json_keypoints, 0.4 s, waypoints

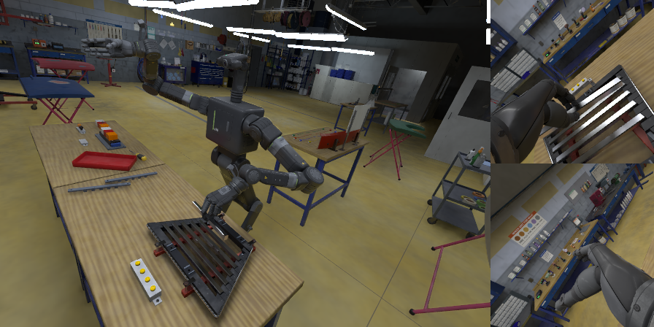R 553 -242 1531, 87 47 -11, 47 -88 -1, 96, tips 15 -12 123, 21 106 124, 4 106 125, -13 107 122, -28 104 102. L 394 361 1016, 24 -4 -97, -96 15 -24, 11, tips 14 -37 125, 21 -64 127, 3 -62 126, -10 -40 66, -22 -39 60. Base. Camera 852 894 1587, -68 -60 -43, -70 69 15
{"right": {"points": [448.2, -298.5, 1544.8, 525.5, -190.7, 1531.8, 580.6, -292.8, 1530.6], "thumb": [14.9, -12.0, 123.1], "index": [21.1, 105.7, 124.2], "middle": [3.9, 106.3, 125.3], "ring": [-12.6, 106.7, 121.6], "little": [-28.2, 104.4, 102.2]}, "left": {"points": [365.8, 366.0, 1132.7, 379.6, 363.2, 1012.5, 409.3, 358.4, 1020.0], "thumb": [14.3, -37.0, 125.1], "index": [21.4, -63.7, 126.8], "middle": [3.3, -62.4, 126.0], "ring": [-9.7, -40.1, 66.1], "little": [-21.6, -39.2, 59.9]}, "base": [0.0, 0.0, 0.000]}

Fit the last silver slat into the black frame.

{"right": {"points": [447.4, -298.8, 1544.9, 524.8, -191.0, 1532.0, 579.8, -293.2, 1530.7]}, "left": {"points": [306.6, 383.6, 1079.3, 311.9, 382.5, 959.0, 331.7, 381.2, 961.5], "thumb": [13.9, -46.1, 122.3], "index": [21.1, -60.9, 125.5], "middle": [3.7, -57.5, 124.2], "little": [-21.4, -39.2, 60.0]}}
